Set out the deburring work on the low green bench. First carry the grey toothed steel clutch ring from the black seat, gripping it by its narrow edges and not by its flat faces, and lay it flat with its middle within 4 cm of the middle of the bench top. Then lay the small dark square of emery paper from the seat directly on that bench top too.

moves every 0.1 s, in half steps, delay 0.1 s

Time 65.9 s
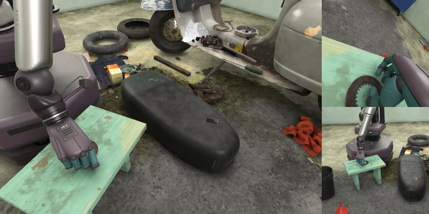C540 R453615334501600499570499429015t517526606i518568608m506544573r490540564l479539557e441485388

R500422500r500500502l500500502
R500422500
R498446499
hold
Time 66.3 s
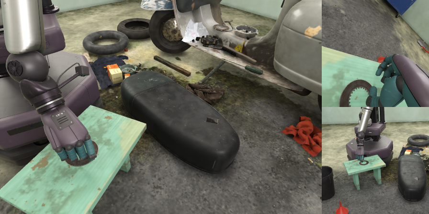C540 R453605334501600499570499429015t517526606i518568608m506544574r490540566l478539559e433474390

hold
hold
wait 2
Rt500496506i498505508
Rt501485515i497518516
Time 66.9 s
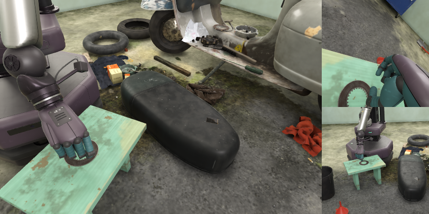C540 R453604334501600499570499429017t517525608i517570610m506544574r490540566l478539559e432474390

Rt501473517i498530515
Rt498469510i500529506
Rt498477502
Rt497488499i500507499
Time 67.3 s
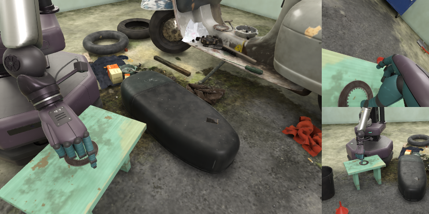C540 R453604334501600499570499429066t517492624i515603624m506544574r490540566l478539559e432474390

hold
hold
R515490512t500508501i500493501
R532482523499500497500t500515501i500488501
